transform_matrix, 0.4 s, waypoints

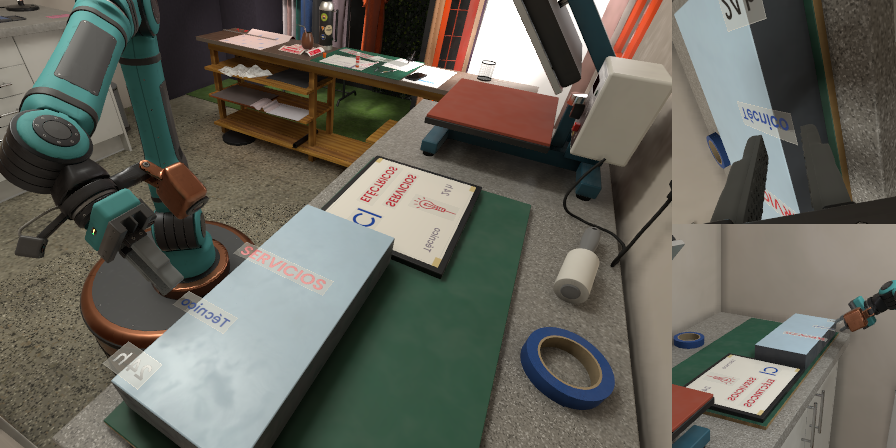R 392 -499 96, 73 -27 -63, -59 21 -78, 26. Camera 652 -794 474, -9 77 -63, 99 16 5
matrix: -0.339 -0.588 0.734 0.392 -0.941 0.211 -0.265 -0.499 0.001 -0.780 -0.625 0.096; gripper: 0.026

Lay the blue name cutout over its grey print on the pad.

matrix: -0.339 -0.551 0.763 0.413 -0.941 0.197 -0.275 -0.507 0.001 -0.811 -0.585 0.083
